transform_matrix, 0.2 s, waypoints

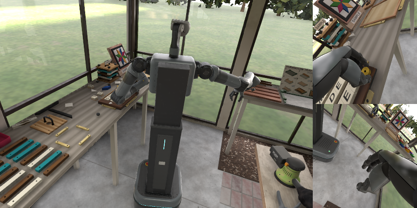R 371 -618 937, -1 -2 -100, 28 96 -2, 44, tips 17 17 124, 26 77 125, 6 77 124, -13 40 67. L 451 287 897, 0 -1 -100, -84 -54 0, 22, tips 17 -28 123, 25 -66 125, 6 -66 125, -13 -41 66. Base. Camera -1212 63 1744, 86 1 -51, 6 -100 8
right matrix: -0.959 0.283 -0.011 0.371 0.283 0.959 -0.017 -0.618 0.005 -0.019 -1.000 0.937; gripper: 0.044; thumb: 0.017 0.017 0.124; index: 0.026 0.077 0.125; middle: 0.006 0.077 0.124; ring: -0.013 0.040 0.067
left matrix: 0.539 -0.842 0.001 0.451 -0.842 -0.539 -0.006 0.287 0.006 0.003 -1.000 0.897; gripper: 0.022; thumb: 0.017 -0.028 0.123; index: 0.025 -0.066 0.125; middle: 0.006 -0.066 0.125; ring: -0.013 -0.041 0.066
base: 0.000 0.000 0.000

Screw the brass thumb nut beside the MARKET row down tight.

right matrix: -0.959 0.283 -0.011 0.371 0.283 0.959 -0.017 -0.618 0.006 -0.019 -1.000 0.937; thumb: 0.017 0.016 0.124; middle: 0.006 0.076 0.124; ring: -0.013 0.040 0.066
left matrix: 0.568 -0.823 0.000 0.451 -0.823 -0.568 0.003 0.287 -0.002 -0.002 -1.000 0.896; gripper: 0.007; thumb: 0.018 -0.037 0.121; index: 0.025 -0.063 0.123; middle: 0.006 -0.063 0.123; ring: -0.013 -0.041 0.064
